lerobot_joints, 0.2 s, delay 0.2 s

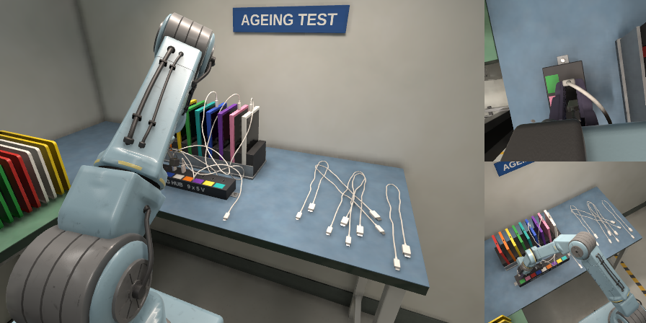R joints -7 53 30 92 12 30 -91, 568 361 864, 0 57 -82, 100 0 0, 14. Torso joints 496. Camera -77 -248 1271, 82 34 -45, 38 -92 0
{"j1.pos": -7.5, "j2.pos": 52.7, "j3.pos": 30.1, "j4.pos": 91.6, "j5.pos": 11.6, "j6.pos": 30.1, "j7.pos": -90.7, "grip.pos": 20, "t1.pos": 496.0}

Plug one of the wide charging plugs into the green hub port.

{"j1.pos": -7.5, "j2.pos": 53.6, "j3.pos": 30.1, "j4.pos": 91.4, "j5.pos": 11.7, "j6.pos": 29.4, "j7.pos": -90.7, "grip.pos": 0, "t1.pos": 495.8}
